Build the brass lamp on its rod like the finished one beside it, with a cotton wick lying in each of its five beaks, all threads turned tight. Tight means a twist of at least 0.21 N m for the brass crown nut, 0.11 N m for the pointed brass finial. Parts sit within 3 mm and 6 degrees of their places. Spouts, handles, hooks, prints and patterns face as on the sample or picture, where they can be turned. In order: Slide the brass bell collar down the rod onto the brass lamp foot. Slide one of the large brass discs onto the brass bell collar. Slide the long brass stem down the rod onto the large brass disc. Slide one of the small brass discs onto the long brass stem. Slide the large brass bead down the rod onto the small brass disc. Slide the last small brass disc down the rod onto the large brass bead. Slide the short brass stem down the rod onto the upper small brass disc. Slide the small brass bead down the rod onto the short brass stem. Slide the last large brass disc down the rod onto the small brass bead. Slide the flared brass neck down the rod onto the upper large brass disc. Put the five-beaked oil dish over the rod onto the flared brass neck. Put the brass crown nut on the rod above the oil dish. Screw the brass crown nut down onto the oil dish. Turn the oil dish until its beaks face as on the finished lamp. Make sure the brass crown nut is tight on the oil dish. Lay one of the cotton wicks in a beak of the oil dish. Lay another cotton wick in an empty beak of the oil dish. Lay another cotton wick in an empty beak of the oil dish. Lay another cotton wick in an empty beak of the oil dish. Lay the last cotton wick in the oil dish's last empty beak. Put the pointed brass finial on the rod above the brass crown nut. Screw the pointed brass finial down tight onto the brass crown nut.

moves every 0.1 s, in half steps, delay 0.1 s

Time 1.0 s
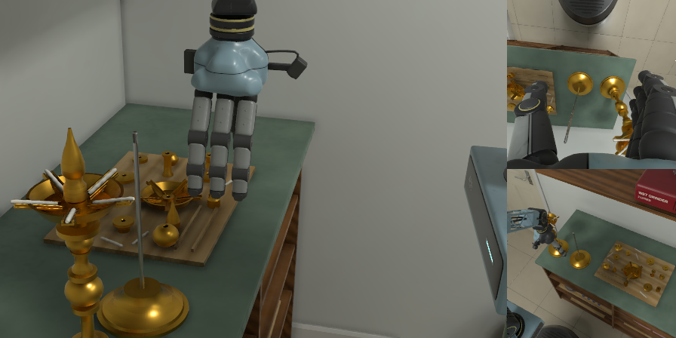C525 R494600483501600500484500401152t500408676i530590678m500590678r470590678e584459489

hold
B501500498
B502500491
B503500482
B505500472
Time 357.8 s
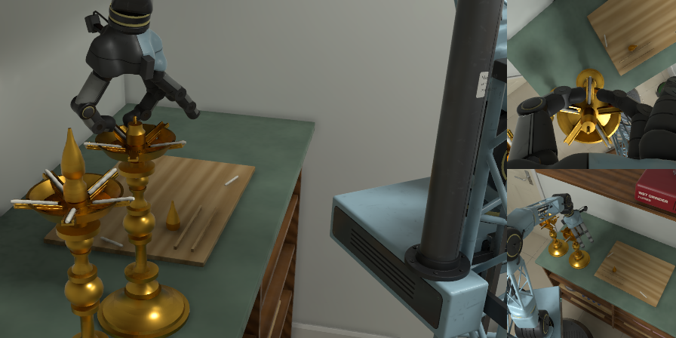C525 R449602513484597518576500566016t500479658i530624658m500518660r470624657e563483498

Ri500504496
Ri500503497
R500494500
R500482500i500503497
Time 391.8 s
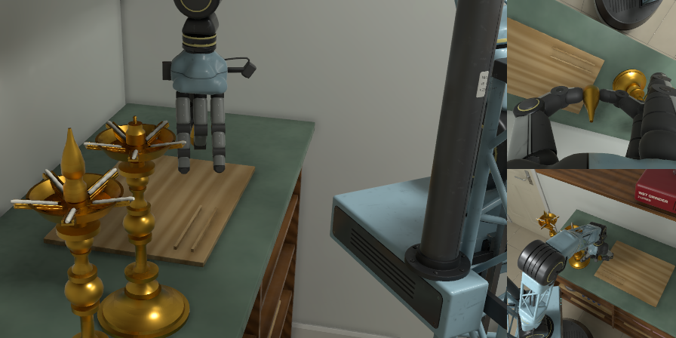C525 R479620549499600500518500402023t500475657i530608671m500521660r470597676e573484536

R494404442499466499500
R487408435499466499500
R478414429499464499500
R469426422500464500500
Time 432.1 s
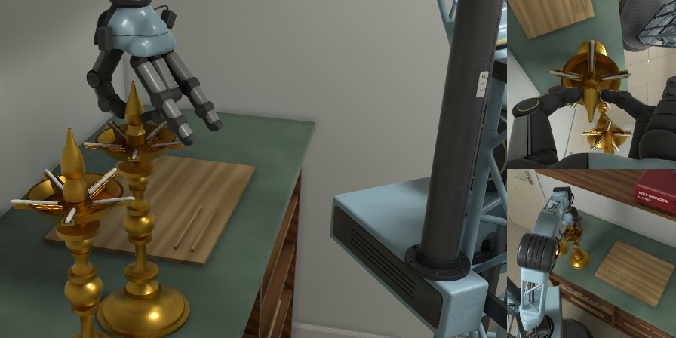C525 R457595503500600500585500447029t500472658i530625657m500524660r470621660e562486533

Rm500495500
Rt500502498i500498502m500494497r500502498
Rt500507495i500494505m500486492r500499501
Rt500512493i500493506m500479487r500495504
Ri500493506m500479488r500493506
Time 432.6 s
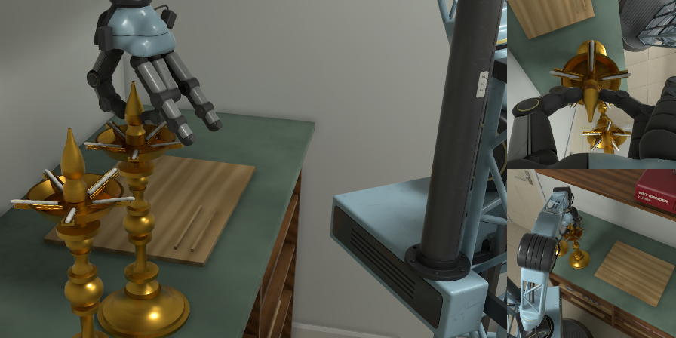C525 R457595503500600500585500447025t500474657i530621660m500522659r470620661e562486533

R500498500500508500500t500513494i500492506m500478489r500492506
R500496500500522500500i500492506r500492506
R500496500500542500500i500492506r500493505
R500498500500560500500i500492505
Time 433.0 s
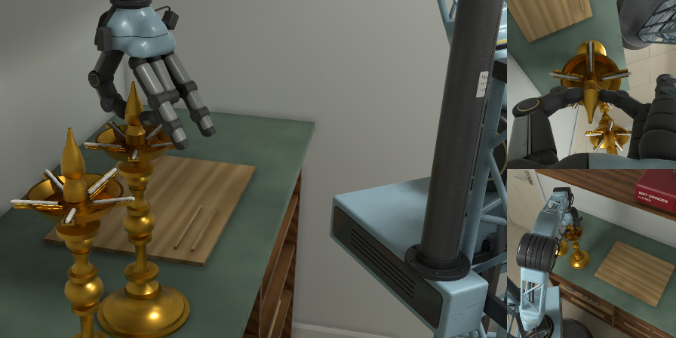C525 R457595503500600500581500441024t500474657i530613666m500521659r470612667e562485532

R500498500500574500500
R500498500500582500500
R500498500500586500500i500495503
R501498501500588500500i500494503
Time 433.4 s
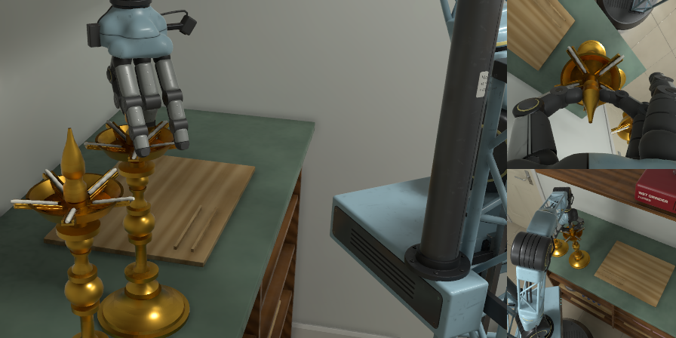C525 R457595503500600500534500406023t500474657i530605671m500521659r470608670e563484526

R501498501500588500500
R501498501500586500500
R501498501499586499500i500496502m500478488
R501498501500588500500
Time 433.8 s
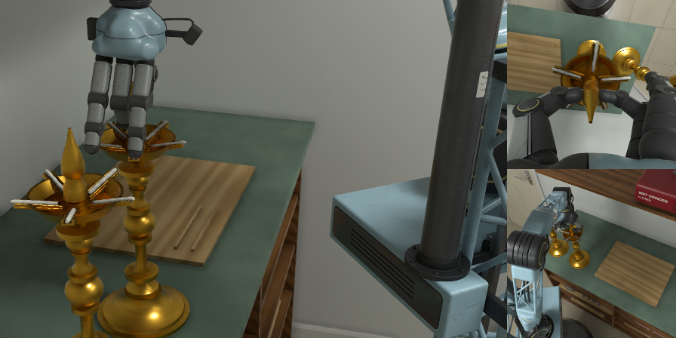C525 R457595503500600500471500404023t500474657i530599674m500521660r470608670e563483522

R501498501500588500500
R501498501500588500500
R501498501500586500500
R503496500499586501500
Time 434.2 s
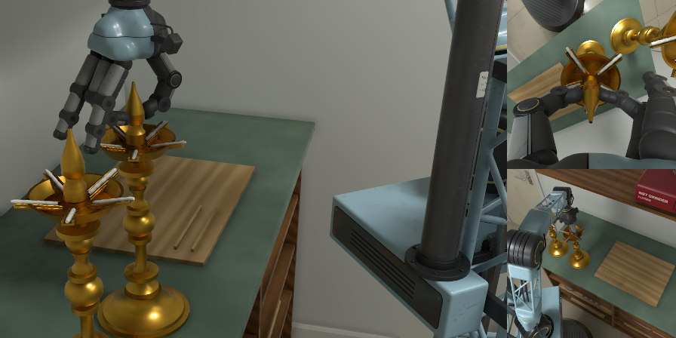C525 R457595503500600500418500442023t500475657i530597676m500521659r470608670e563483519

R504498501499588501500
R504498501499588499500
R503498500499586499500
R503498500500586500500
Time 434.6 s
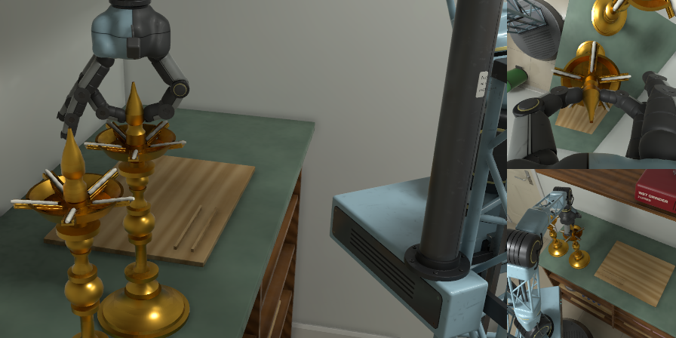C525 R457595503500600500400500503023t500475657i530596676m500521660r470608670e564483517

R503498500500586500500
R503498500500584500500
R503496500500582500500
R503498500500584500500
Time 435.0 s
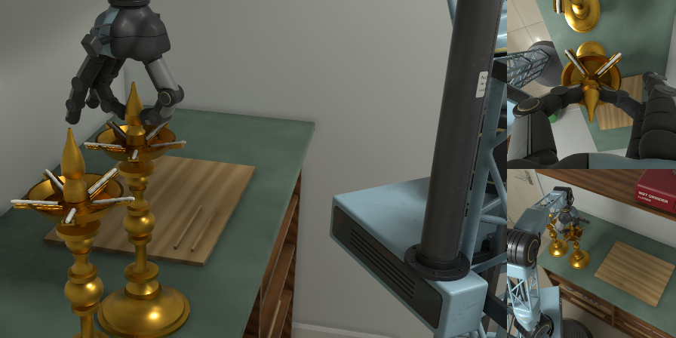C525 R457595503500600500421500561023t500475657i530596676m500521660r470608670e564482515

R503498500499584501500
R504496499499584501500
R504496499500582500500
R501498499500578500500
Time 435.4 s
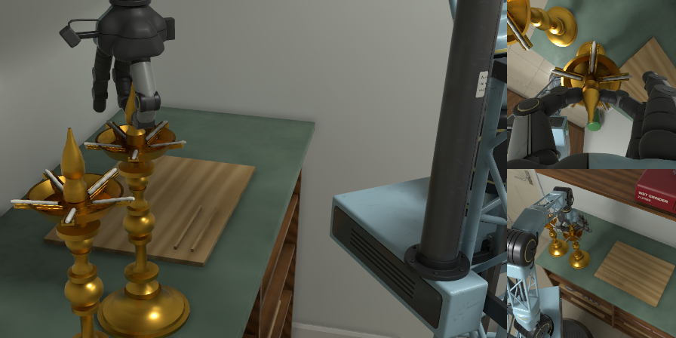C525 R457595503500600500472500596023t500475657i530596676m500521660r470608670e564482513

R501498499500570500500
R503496497499554501500
R501496499499536501500
R501496499500518500500
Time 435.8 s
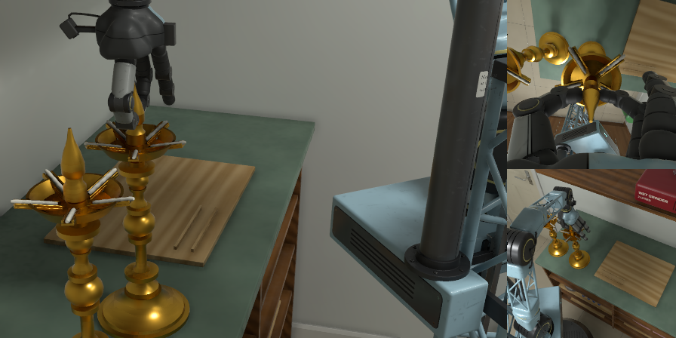C525 R457595503500600500517500598023t500475657i530596676m500521660r470608670e564482512

hold
hold
R501498499500530500500
R501498499500558500500
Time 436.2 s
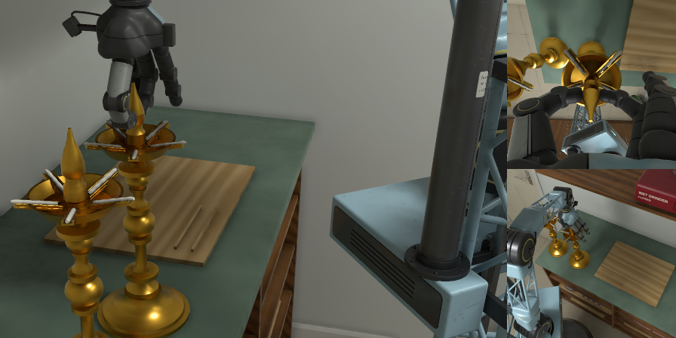C525 R457595503500600500522500598023t500475657i530596676m500521660r470608670e564482512

R501496499499546501500
hold
R501498499
hold
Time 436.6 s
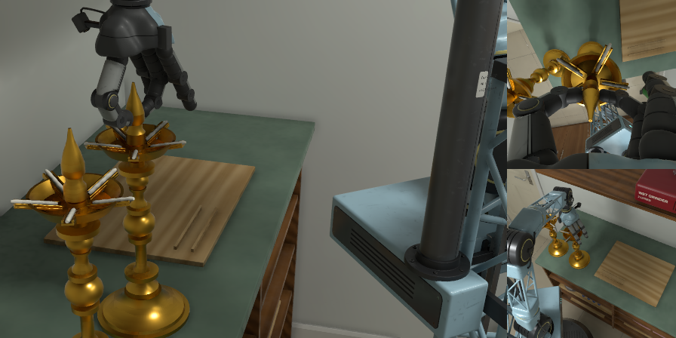C525 R457595503499600500547500588023t500475657i530596676m500521660r470608670e565482511

R501498499500506500500
R501498499499530499500
R501498499499550499500
R497498500500538500500
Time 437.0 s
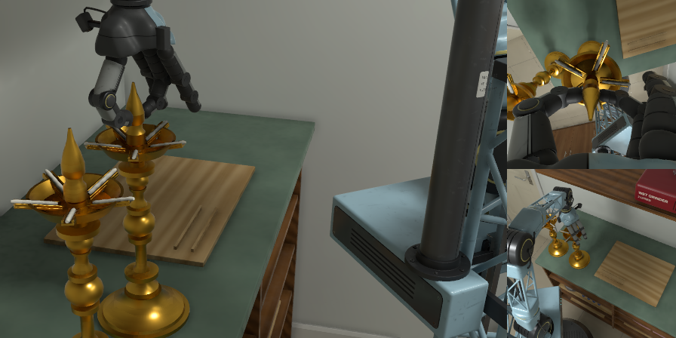C525 R458595503500600500562500578023t500475657i530596676m500521660r470608670e564482510

R497498503500516500500
R499498501
hold
R499498501500506500500
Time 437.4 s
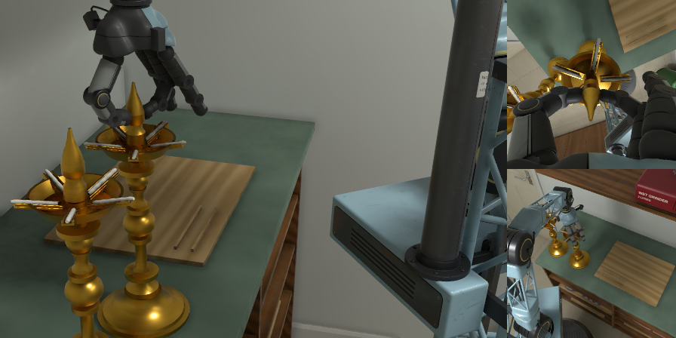C525 R458595503500600500567500574023t500475657i530596676m500521660r470608670e564482510

R499498501500532500500
R499498501500556500500
R500498500500544500500
hold
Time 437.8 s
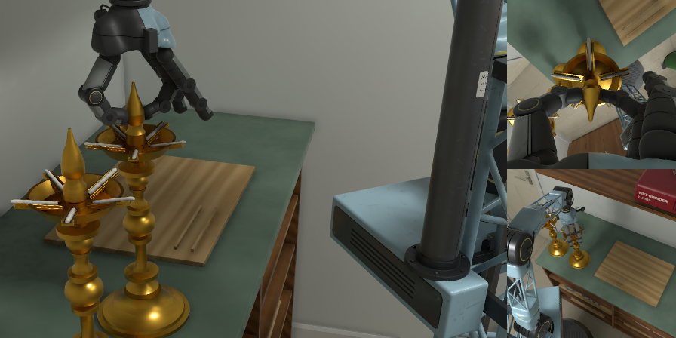C525 R458595503500600500583500555023t500475657i530596676m500521660r470608670e564482510

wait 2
Rt500506497m500488494
Rt500500499m500499500
R499498501500498500500t500499500m500500501
R499498501500496500500m500501500
R499500501500488500500t500499500
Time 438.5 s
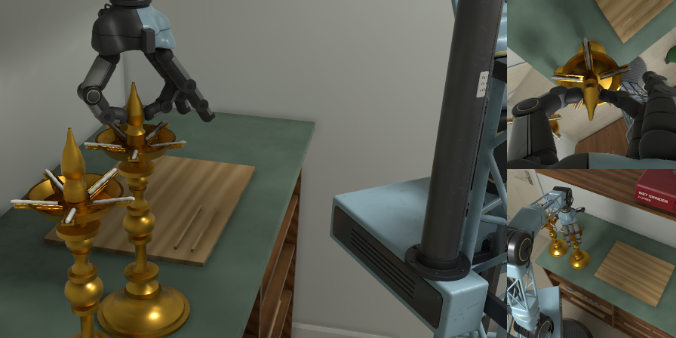C525 R457595503500600500584500554027t500473657i530596676m500523661r470608670e564482509

R500500503500474500500m500500499
R501500501500454500500t500495500i500502499m500504499r500501499
R500500500500438500500t500492501i500515492m500507499r500509494
R501500499500426500500i500517490r500510493
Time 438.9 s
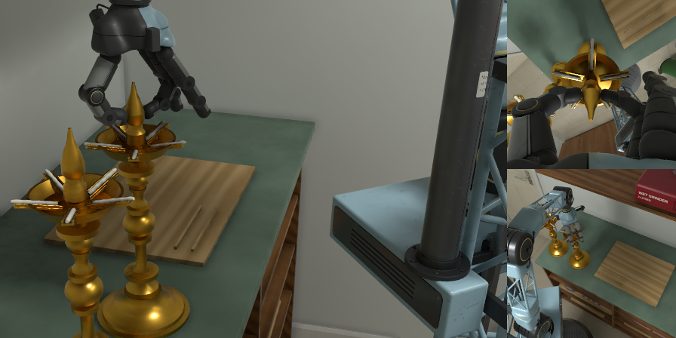C525 R457595503500600500573500569029t500472657i530597676m500524660r470608671e564482510

R500500500500420500500t500497500i500515490m500503500r500511492
R501500501500416500500t500501500i500510493r500509492
R501498501500416500500i500512490r500507494
R501498499500416500500
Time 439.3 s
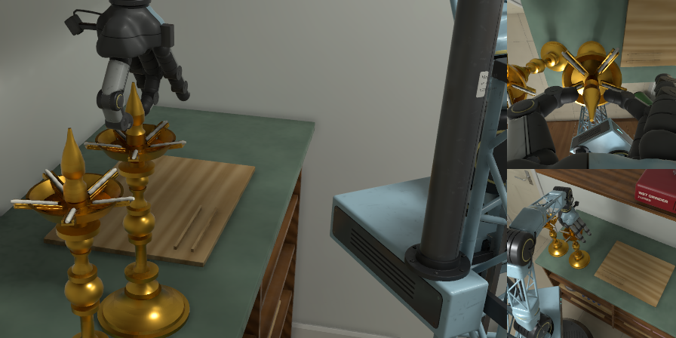C525 R457595503500600500515500599040t500467658i530617664m500530660r470619662e564482512

R500500500500418500500
R500500500500418500500i500503497r500503497
R500500500500416500500i500503497r500502498
R503498500500416500500i500503497r500502498
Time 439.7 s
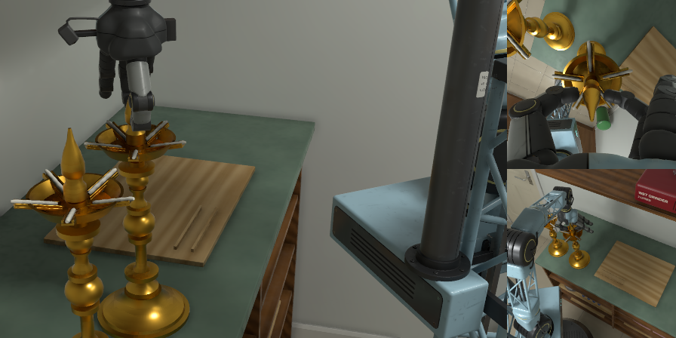C525 R457595503500600500455500590039t500468658i530618663m500530660r470622659e564482514

R501500501500416500500i500503497r500504496
R500500500500414500500i500504496
R500500500500416500500
R500498500500422500500i500506495
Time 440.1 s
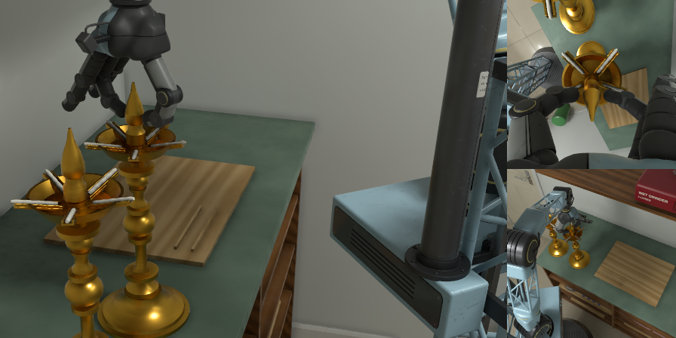C525 R457595503500600500415500553039t500468658i530615665m500530660r470622659e564482515

R501500501500430500500
R501500501500448500500
R501500499500466500500i500505496
Ri500505496
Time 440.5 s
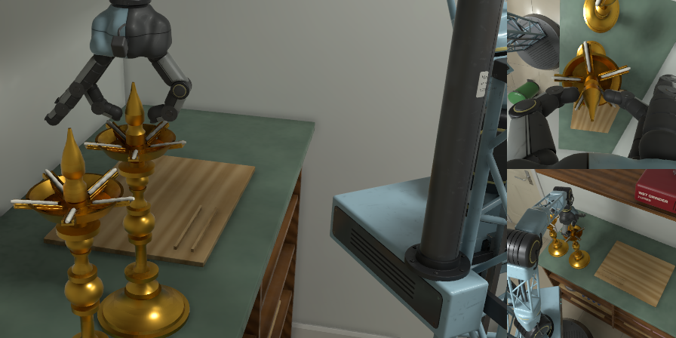C525 R457595503500600500400500505039t500468658i530618663m500530660r470622659e564483517

R500500500500496500500i500505496
Ri500504496
Ri500503497
Rt500502500m500498500r500503498
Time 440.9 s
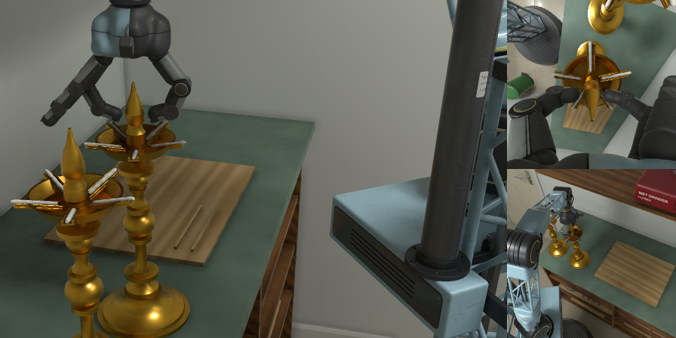C525 R457595503500600500400500497039t500468658i530623659m500530660r470622659e564483517

Rt500505500m500496500
Rm500496500
Rt500504500m500496501
Rt500503500m500496501
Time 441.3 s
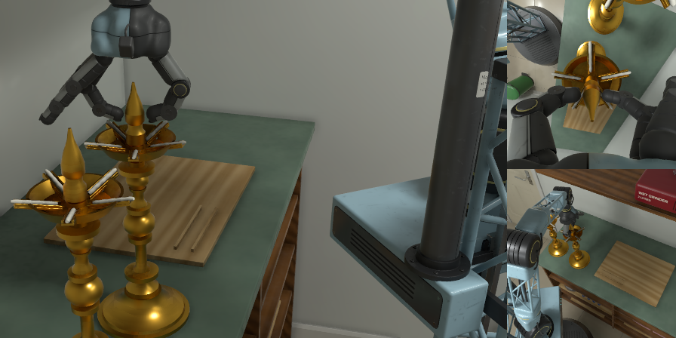C525 R457595503500600500400500497033t500471658i530624657m500527660r470624657e564483517

Rt500503500m500495500
Rt500503500m500498500
Rt500499500
Rt500504497i500497503m500490495r500497503
Rt500509495i500493506m500482491r500493506
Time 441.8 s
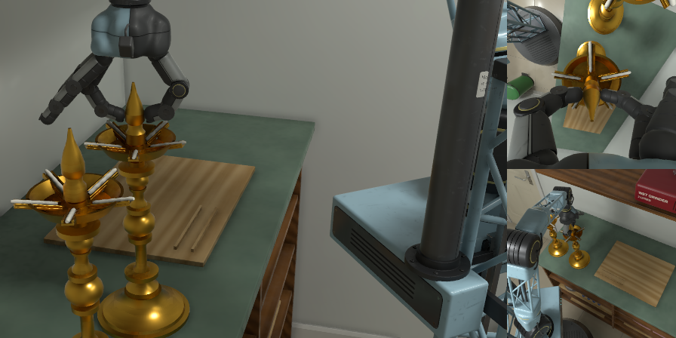C525 R457595503500600500400500498027t500474658i530624657m500524660r470624657e564483517

Rt500513493m500477487r500493506
Ri500492506m500479489r500492506
R503498500500502500500t500513494i500492506m500478489r500492506
R503498500500508500500i500492506r500492506
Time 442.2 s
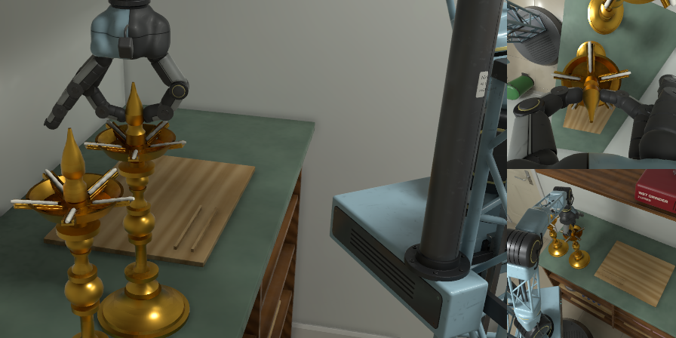C525 R457595503500600500400500498023t500475657i530615665m500522659r470615665e563483517

R501498501500514500500i500492505r500492505
Ri500492505r500492505
Ri500492505r500492505
Ri500492505r500492505
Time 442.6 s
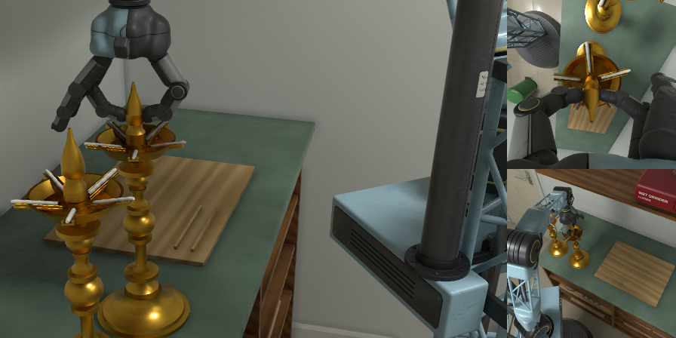C525 R457595503500600500400500504023t500476657i530605671m500522660r470605671e564483517

Ri500493504r500492504
R503498500500510500500
R503498500500542500500
R501498501500568500500i500498500m500477488r500496501
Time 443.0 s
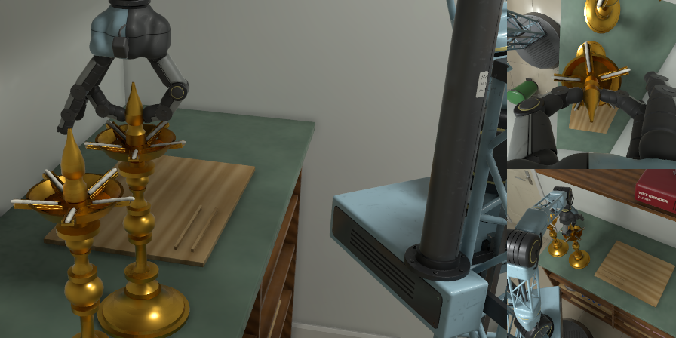C525 R457595502500600500401500515023t500476657i530599675m500522660r470597675e564483517

R503498503500554500500
R504498507500524500500i500498501
Ri500497501
hold
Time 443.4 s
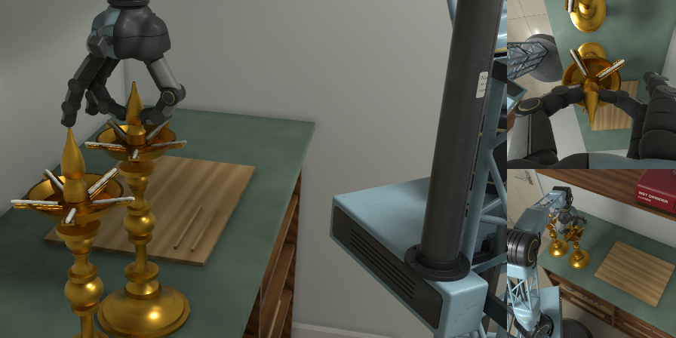C525 R457595502500600500407500538022t500476657i530595676m500522660r470594676e564483516

hold
Rt500506497i500501500m500488495
Rt500500501i500502499m500499500
Rt500499500m500500501
Ri500501500m500500499
Rt500499499
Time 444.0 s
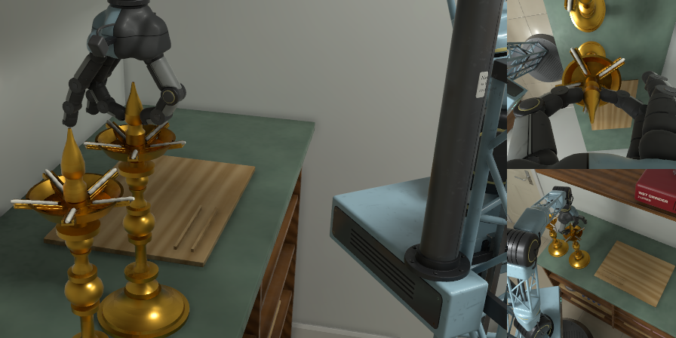C525 R457595503500600500408500538026t500475658i530596676m500524661r470594676e564483516

Ri500502499m500500499r500502499
Rt500495499i500503498m500504499r500504498
Rt500490500i500515491m500508499r500514493
Rt500488503i500517490m500512501r500522488
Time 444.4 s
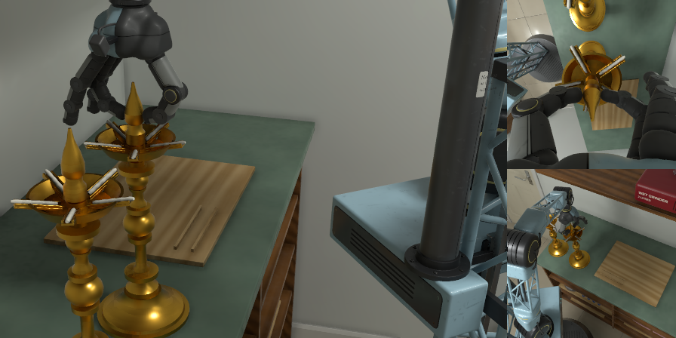C525 R457595503500600500408500538034t500470657i530601673m500528660r470599674e564482516

Rt500488508i500516490m500512506r500520488
Rt500490512i500513491m500511512r500514490
Rt500490515i500511492m500506513r500509492
Rt500490512i500508494m500509512r500507495
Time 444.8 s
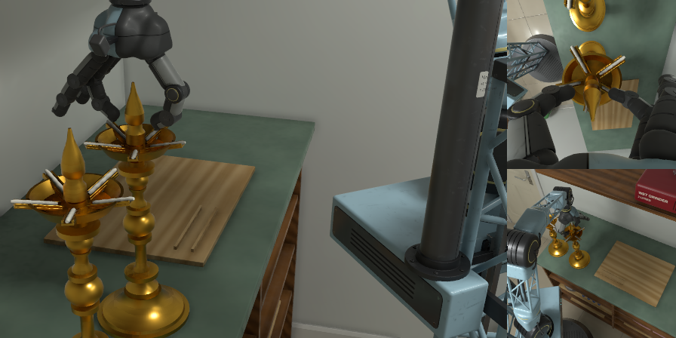C525 R457595503500600500408500538062t500457668i530620661m500542671r470620661e564482516

Rt500489507m500510507
Rt500490503m500511504
Ri500501499r500501499
Rm500504500
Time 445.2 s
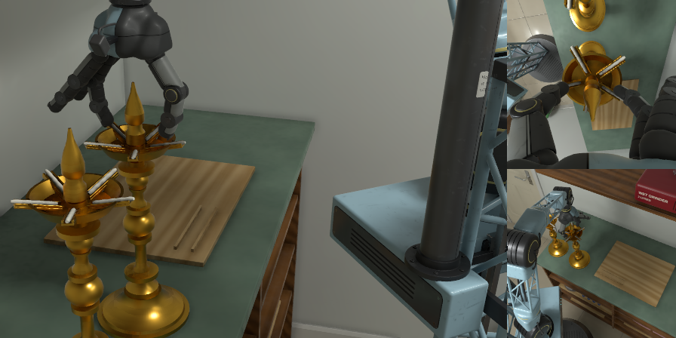C525 R457595503500600500408500538087t500444677i530624658m500554678r470624657e564482516

Rt500498499
hold
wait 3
R500492500
R500484500
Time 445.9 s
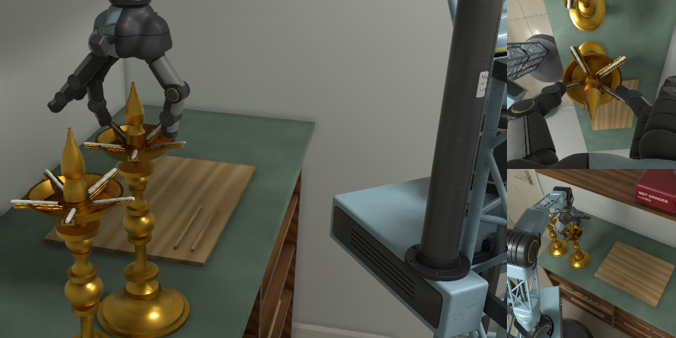C525 R457595503500600500408500538090t500442676i530623658m500555678r470624657e564482516

R501468499
R501448499
R506434500
R510432502
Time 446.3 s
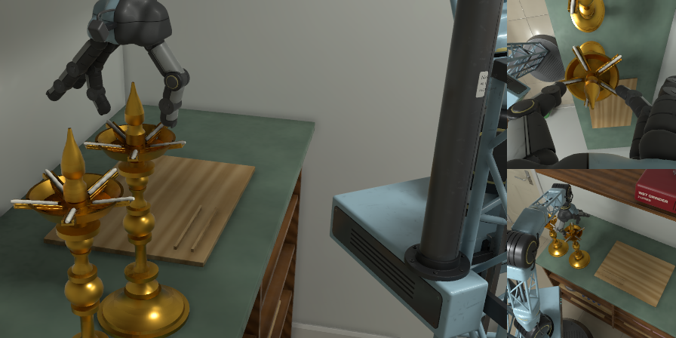C525 R457586503500600500408500538090t500442676i530623658m500555678r470624657e568481514

R530440502
R558450502
R582462501
R589472500
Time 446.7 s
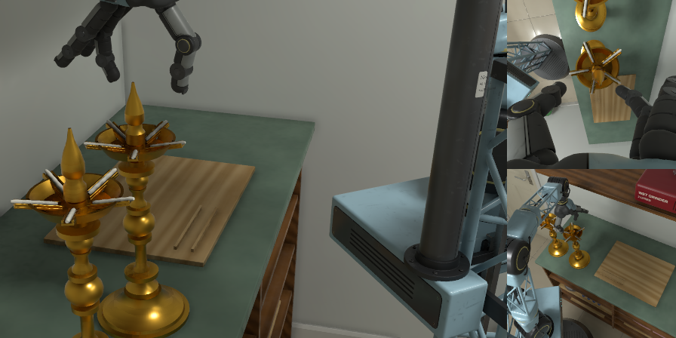C525 R466575503500600500408500538090t500442676i530623658m500555678r470624657e581478510

R579482501
R565486501
R548490501
R530494502
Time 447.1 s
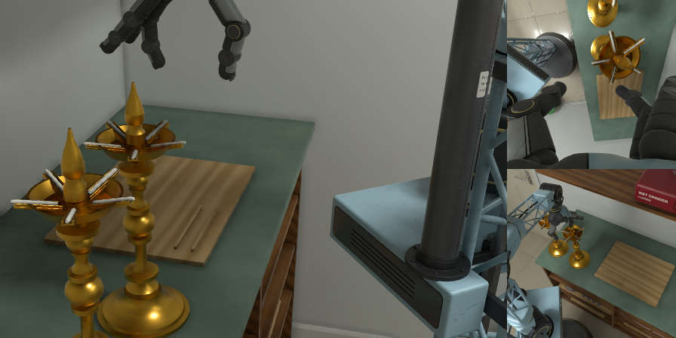C525 R482571503499600500408499538090t500442676i530623658m500555678r470624657e596477503

R516498502
hold
hold
R500500500
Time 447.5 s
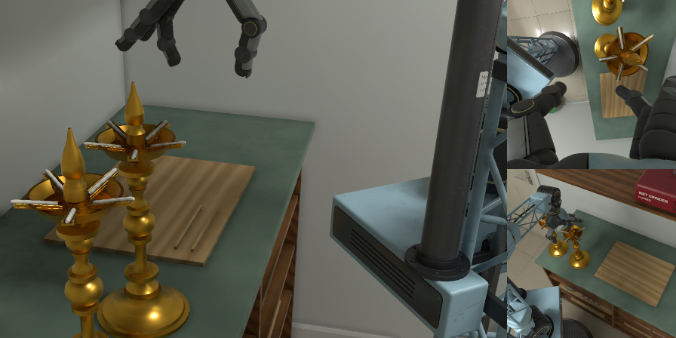C525 R485570503500600500408500538090t500442676i530623658m500555678r470624657e598477502

hold
hold
hold
hold
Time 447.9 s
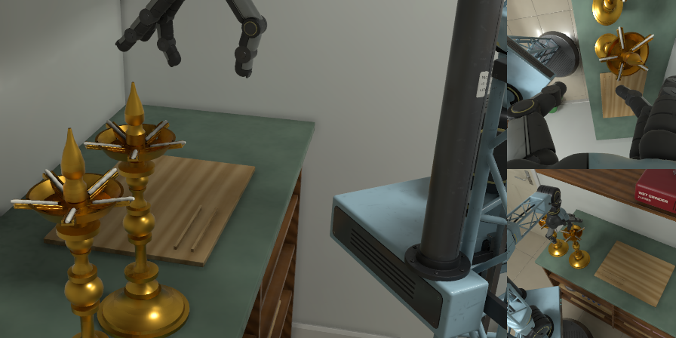C525 R485570503500600500408500538090t500442676i530623658m500555678r470624657e598477502

hold
hold
hold
hold
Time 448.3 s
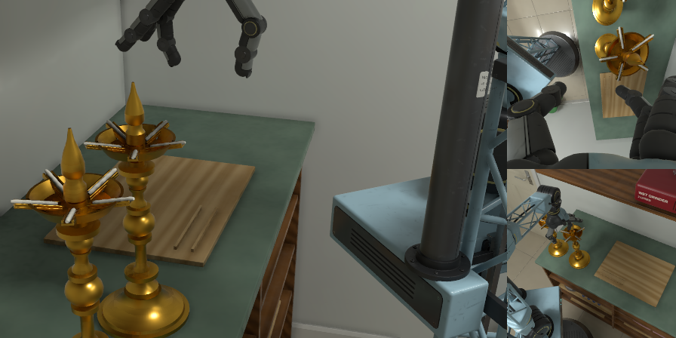C525 R485570503500600500408500538090t500442676i530623658m500555678r470624657e598477502

done
